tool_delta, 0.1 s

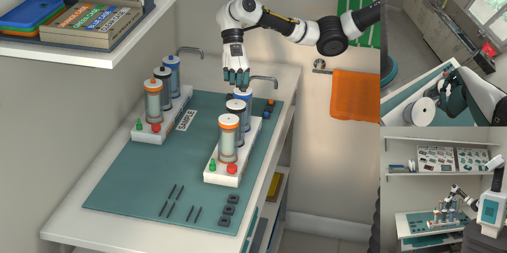R 142 862 1653, 1 100 -3, 11 -3 -99, 4, tips 18 33 106, 19 59 108, 6 45 62, -10 42 56, -22 42 51. Base. Camera 1889, 0 51 86, 100 1 0

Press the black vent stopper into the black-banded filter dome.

R481529511501499505496t500505497i501491495m500500500r500500500l500500500 B500500500
